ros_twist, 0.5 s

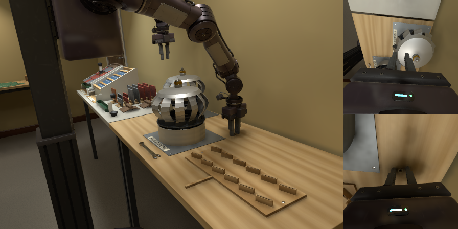R 577 -98 772, 0 0 -100, 98 18 0, 27. L 496 358 1088, 0 0 -100, 100 0 0, 22. Base. Camera -114 -897 1183, 42 86 -29, 88 -46 -8

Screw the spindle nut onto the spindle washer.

right_twist: {linear: {x: 0.001, y: 0.001, z: -0.001}, angular: {x: 0.00, y: 0.00, z: 0.00}}
right_gripper: {position: 0.000}
left_twist: {linear: {x: 0.000, y: 0.000, z: 0.000}, angular: {x: 0.00, y: 0.00, z: 0.00}}
left_gripper: {position: 0.022}
cmd_vel: {linear: {x: 0.000, y: 0.000}, angular: {z: 0.000}}
